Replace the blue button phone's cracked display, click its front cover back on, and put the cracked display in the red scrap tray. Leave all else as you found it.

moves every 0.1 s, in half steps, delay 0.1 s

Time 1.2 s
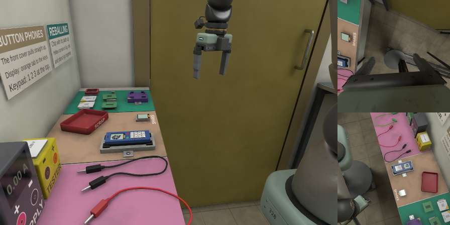C524 R533542422498600501582501558110e552448340

hold
R495500494500498502500
R486502487500492504500
R473504475499484510500
R459504462500478514500
R450504453500472518500
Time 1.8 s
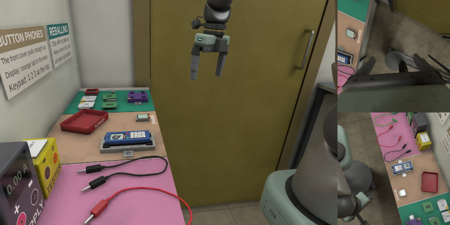C524 R529542418493600500576506564110e555447339

R446506448500470520500
R445508446500470520500
R445508446498468520500
R445508446498468520500
R445508446500470520500
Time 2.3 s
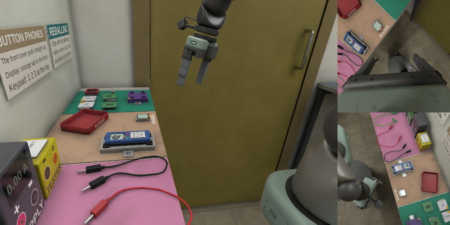C524 R514544403475597495552518583110e565444336

R445508446501470522500
R445510446499470522500
R447512446498470520500
R447512446500470520500
R447512446500470520500
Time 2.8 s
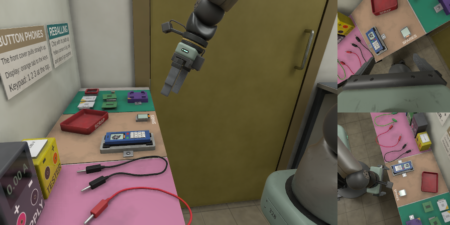C524 R499547388459590485522525594110e566444335

R447514444498468520500
R447514446498468520500
R450514449500472520500
R463512458500478516500
R475508471499484510500
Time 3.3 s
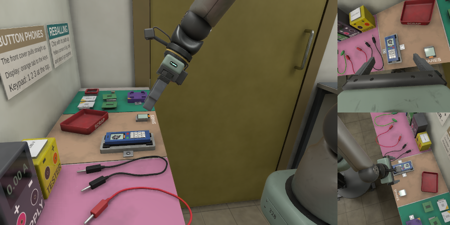C524 R485551373449582472490526596110e559446335

R486504485499492506500
hold
R500500500500500500500
hold
hold
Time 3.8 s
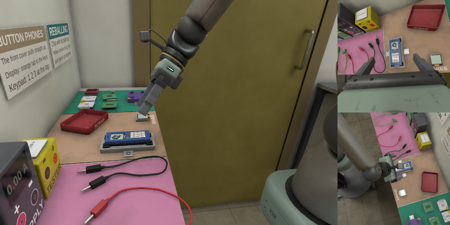C524 R482552371448580469483526595110e556446335

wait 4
R494506499498498498460
R484514498494498497460
R465526496489500495460
R451534496485500494460
R447540496483498492460
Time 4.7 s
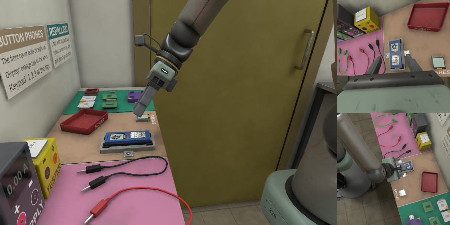C524 R478555370450579465483531594066e549449336

R451540496483498492487
R465532496489500495500
R482522498
R494510501
hold
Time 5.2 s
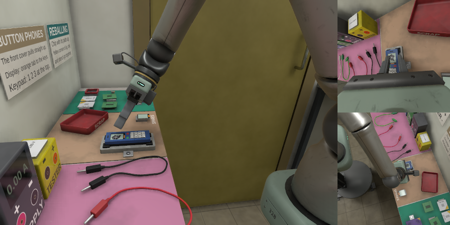C524 R467564369455578456485542589022e532457340

hold
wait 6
R500508500
R500516500
R500518500
R502516500
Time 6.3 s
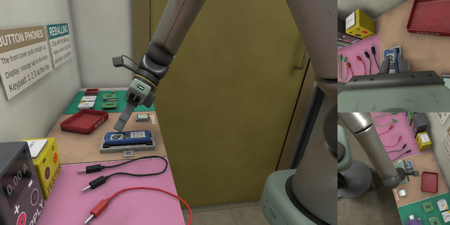C524 R467566369455578456485542590022e530458340

hold
R500502500
hold
R498500500498500500487
hold
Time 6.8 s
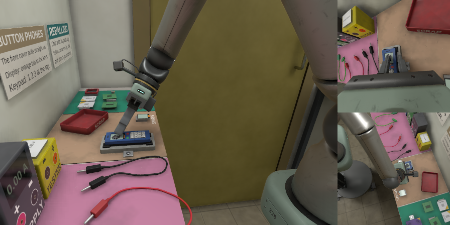C524 R467568369455577456485542589022e529459341

R500502502
hold
hold
R500504502
R500504504502500498497
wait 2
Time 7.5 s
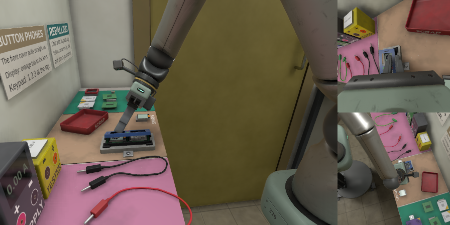C524 R467567369455577455484543589007e529459341

hold
R500502504
R500496504
R500494504
hold
R500498500
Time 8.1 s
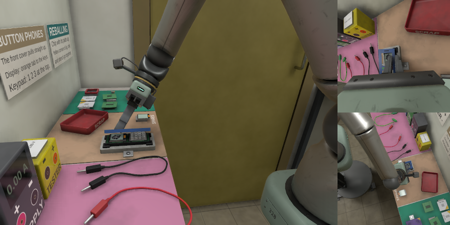C524 R467567370455578456485542589007e530459341

hold
hold
R500492500
R498482498
R492470497504500502500
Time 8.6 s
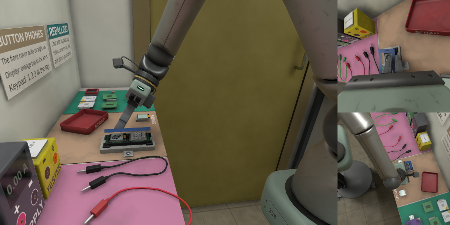C524 R467566370455578456485542589007e530459341

R479468496508500503500
R461478492519500504500
R443492490529500505500
R434500487533500506500
R434502489533500506500
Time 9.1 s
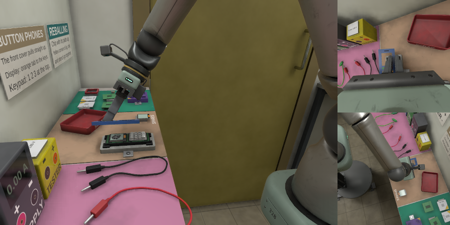C524 R459560368453582467484529594007e534456335

R434500489533500506500
R434502487533500506500
R434506489533500506500e475516457
R440514489531500505500e471520459
R457526491523500503500e473520477
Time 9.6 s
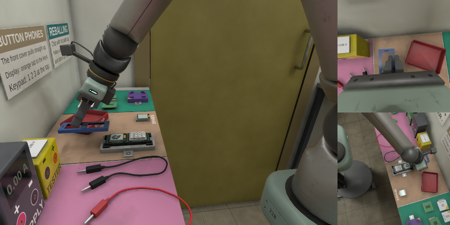C524 R441561365448585493483498598007e530458325

R475534497512500503500e475518493
R490530499
R498522500502500502500
hold
R500502500
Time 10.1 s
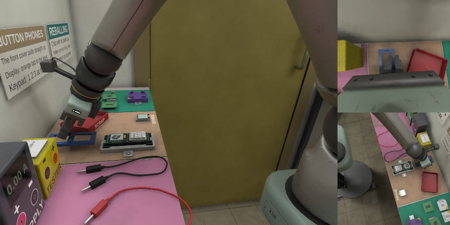C524 R434568364447584503482486597007e524462322

R500500498
hold
R500502500
R500508500506500499500
R500514500512502501500
R500518498510502501500
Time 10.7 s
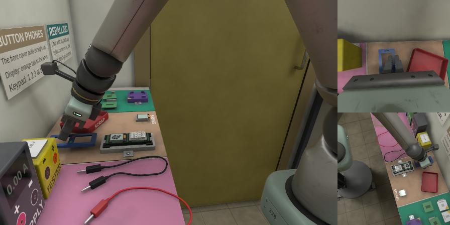C524 R434569364446584504483484597007e523462322

R502518500506500499500
hold
hold
R500502500
hold
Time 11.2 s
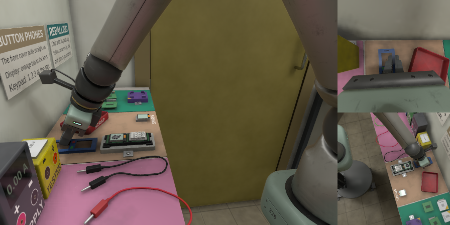C524 R434572364446584509483479596007e523463322

R500502500500500500506
hold
hold
hold
R500498500
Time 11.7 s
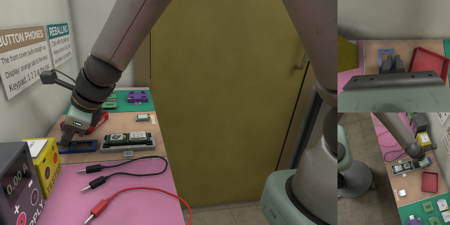C524 R434572364446584509483479596013e522463322

R500490500
R500480500
R504464500
R512452501496500500500
R540458501490500503500
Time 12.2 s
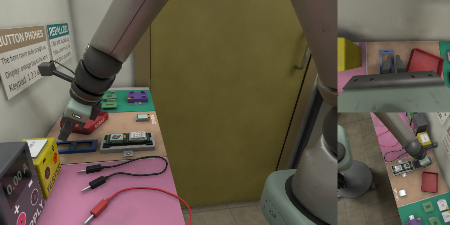C524 R435566364446584509483479596013e525461320

R569474502487500506530
R589484502483500508500
R595494501479498508500
R593500503479498508500
R585504502483498508500
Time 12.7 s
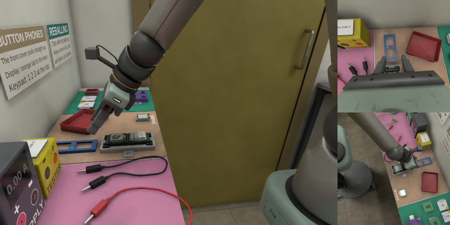C524 R456561365441580496484493598043e542451329

R556518500489500505500
R526530501494500501500
R506532501
R502522500
R500512500
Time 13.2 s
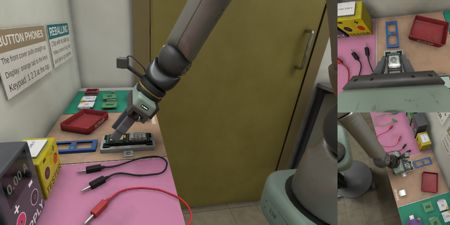C524 R466566365438578490483500599043e545450333

R500504500
hold
hold
R500500500500500500486
hold
hold
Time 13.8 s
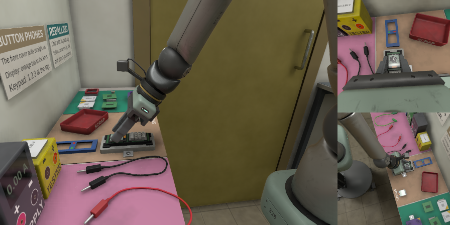C524 R466567365438578490483500599032e544450333

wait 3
R500488500
R496478502
R487472512
R473474525
R451486548
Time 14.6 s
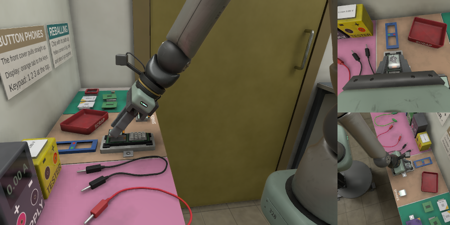C524 R464563366438578490483500599032e546450333

R431502566e425536513
R422510573
R422508571
R433506566500502500500
R444506553
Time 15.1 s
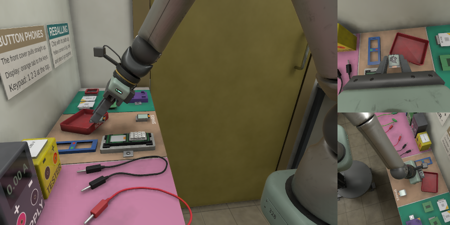C524 R447563383439578489483500599032e529459337

R462504537
R476502523
R489500509
R496500502
hold
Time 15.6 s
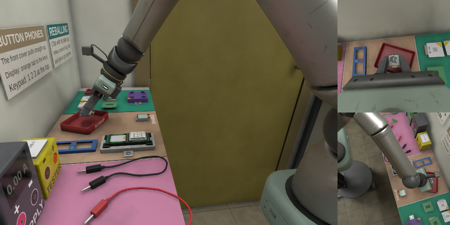C524 R438564392439578490484500599032e521465341

hold
R502508500
R500516500
R500526500
R500530500
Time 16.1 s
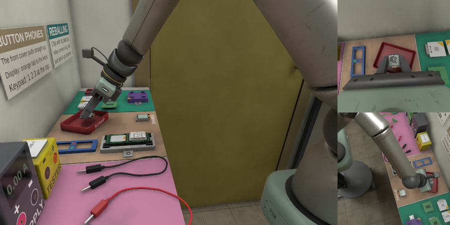C524 R438567392439578490484500599032e520467342

R500528500
R500520500
hold
hold
hold
R500502500500500500510
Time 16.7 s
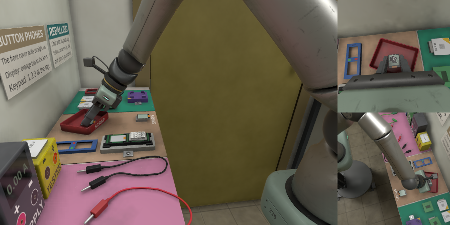C524 R438572392439578490484500599032e518468343

R500502500500500500509
R500500500
hold
R500498500
R500490500
R500480500
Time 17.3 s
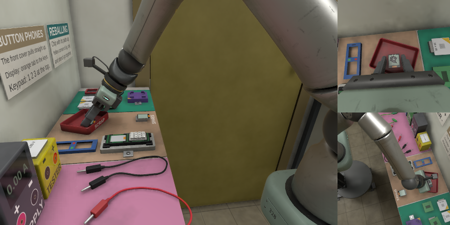C524 R438572392439578490484500599041e518468343

R500462500
R506450501
R529454507
R556468516
R577484521
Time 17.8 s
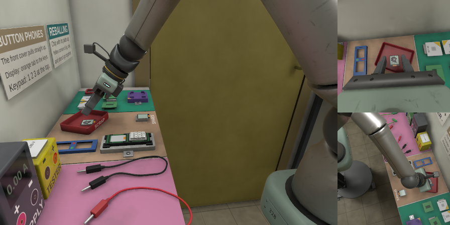C524 R442561393439578490484500599041e526462342

R591498524500500502500e539476510
R595504525
R595506525
R595506525498500500500
R591504524
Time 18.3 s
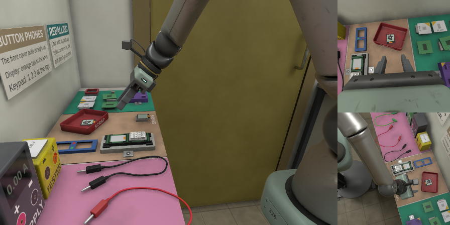C524 R465560399438578491484499599041e535456344

R579504521
R562504517500500500500
R542502511
R525502505
R512502503500500500500
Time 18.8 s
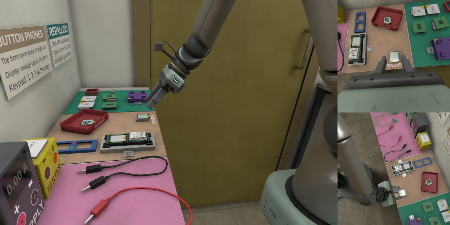C524 R484561404437577490484500599041e542453348

hold
hold
hold
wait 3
R494502499
R484506498
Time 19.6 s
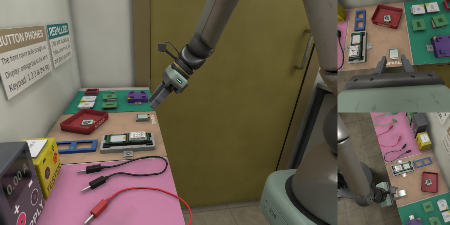C524 R486562404437577490484500599041e543453348

R471516495
R463522494
R471530495
R484532498
R494526499
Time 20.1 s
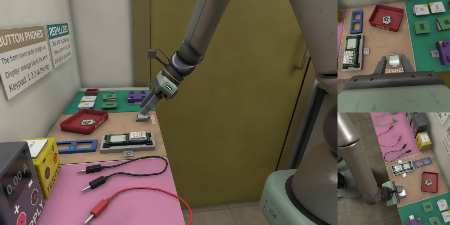C524 R479567403437577490484500599041e537457349

R498518500
hold
hold
hold
R500500498500500500488
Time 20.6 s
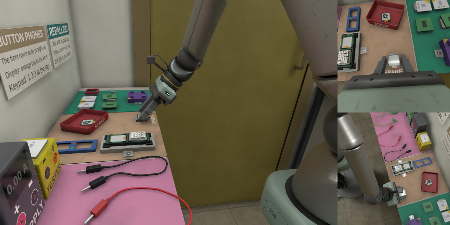C524 R478571403437577490484500599041e534459351

hold
R500500500
hold
R500500500500500500496
R500500500
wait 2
R500492500
R500480500
R500466498
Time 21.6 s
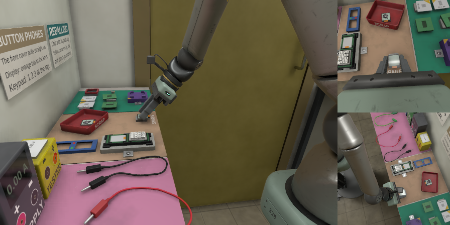C524 R478569403437577490484500599032e535458350

R499458490
R494464464502500498500
R487478439504498496500
R481494420506498495500
R480504412507500495500
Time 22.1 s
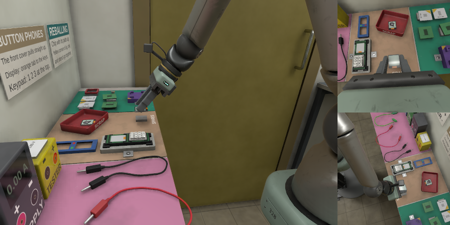C524 R477561396438578491484499599032e543452343

R481506408507500495500
R482506411506500495500
R483506425504500496500
R487504439504500498500
R491502459504500498500
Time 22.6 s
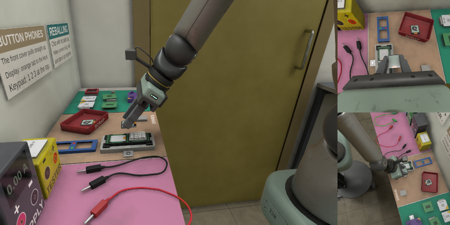C524 R471563372442581495484494598032e550448334

R495502474
R499502488
hold
hold
hold
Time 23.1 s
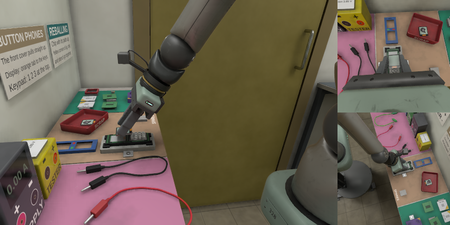C524 R470563365443582497484492598032e552447332

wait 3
R494504499
R486508500
R484512498
R484514498
R490512499
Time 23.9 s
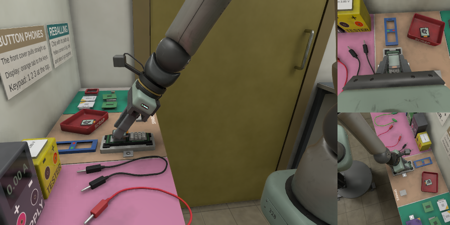C524 R467565365443582497483493598032e549448332

R496510500
R498506500
R496502498500500502500
R498502498499500508500
R500502498498498514500
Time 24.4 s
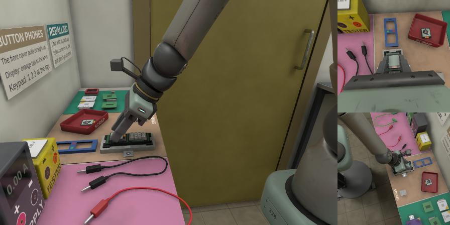C524 R466567365442581497484492598032e546449332

R500502498497498510500
R500502496
R500502498492500499500
R502502498484500498500
R500502500
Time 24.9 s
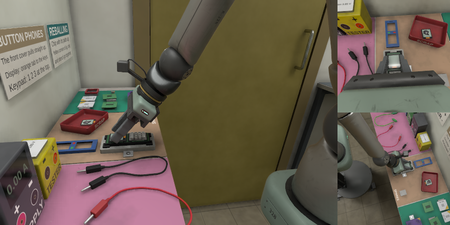C524 R466567365437577492483497599032e545450333

hold
R500500500
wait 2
R500500500498500500510
R500500500498500500508
R500500502500500500500
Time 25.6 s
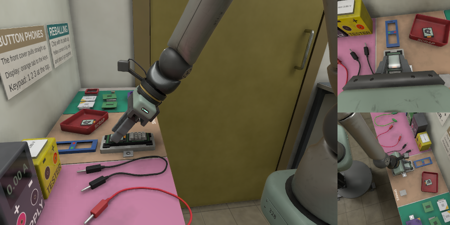C524 R466567365437577489483500599043e544450334

hold
R500496500
R500488500
R496476498
R488468497
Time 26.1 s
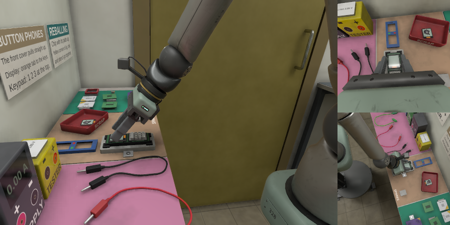C524 R466566365437577489483500599040e545450334

R465474494500500502516
R436488489
R426502486500500502500
R432504488500500504500e452520489
R449502490e463518490
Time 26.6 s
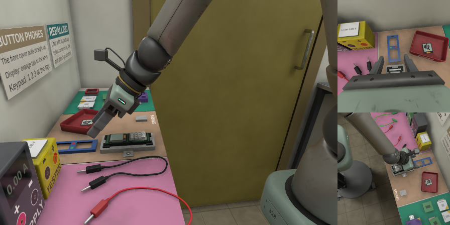C524 R452562362436576489483500599056e542451332

R465502494
R484502498498500502500
R494500499
hold
hold
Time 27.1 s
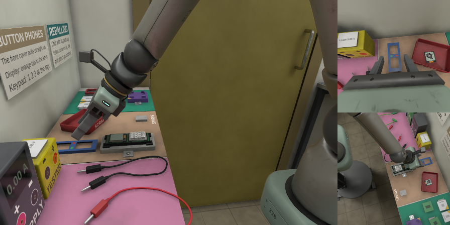C524 R446562361435575489483500599056e536454331

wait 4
R496504498
R488510497
R477520497
R471528495
R477534497
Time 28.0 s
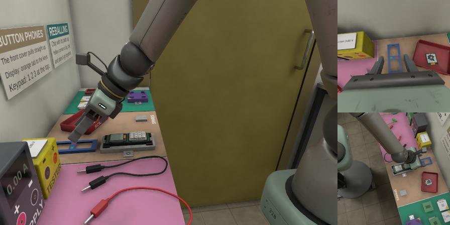C524 R443564361435575488483501599056e533456331

R488534497
R496526500
R498518500
R500510500
hold
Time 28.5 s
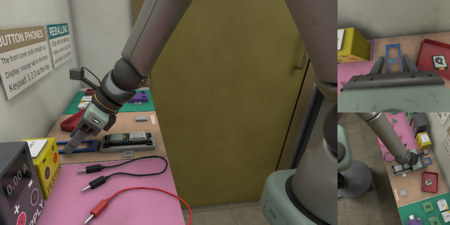C524 R440572360435575488483501599056e526460331

hold
R500500500502500500481
hold
hold
hold
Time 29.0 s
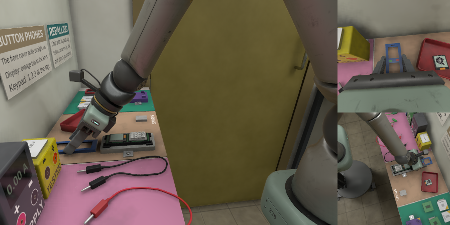C524 R440573360435575489483500599045e526460331

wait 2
R500488500
R500476500
R504458502
R510446503
R543458507
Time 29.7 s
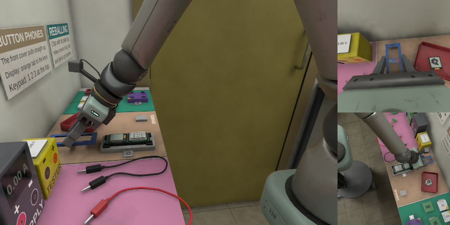C524 R440566360435575489483500599045e530458331

R576484513
R597498517
R599504519
R588506516
R574506514
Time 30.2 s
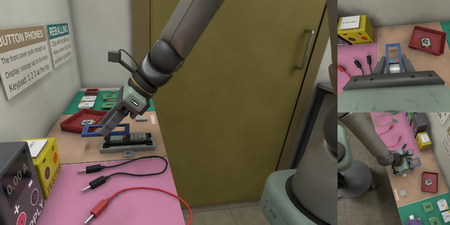C524 R462562364435575489483500599045e545450333

R551506508
R531504505
R512502503
hold
hold
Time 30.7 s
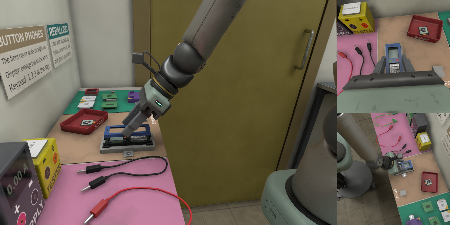C524 R473563366435575489483500599045e552448334

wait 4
R500506500
R500512500
R500514500
R502516500
R500514500
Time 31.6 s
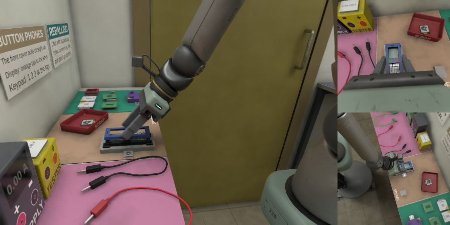C524 R472565366435575489483500599045e549448335

R500512500
R500506500
hold
hold
R498506500
R498512500
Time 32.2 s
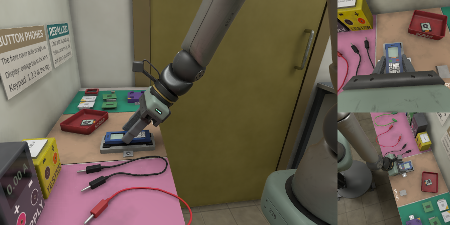C524 R473568366435575489483500599045e547449335

R498518498
R496522498
R496524498
R494526499
hold
